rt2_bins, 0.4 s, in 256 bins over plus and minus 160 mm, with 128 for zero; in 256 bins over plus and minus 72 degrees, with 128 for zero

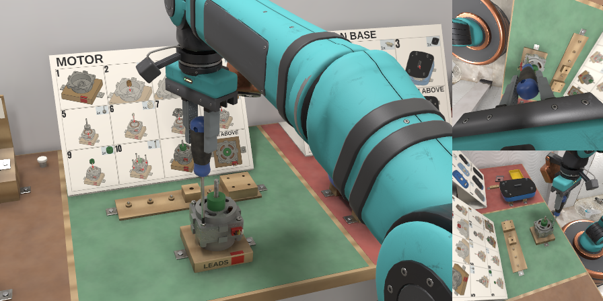R 493 -55 255, 0 -1 -100, 96 28 0, 33. Camera -180 280 655, 76 -43 -49, -48 -88 2

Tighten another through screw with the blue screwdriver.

0 130 127 128 128 128 45 253
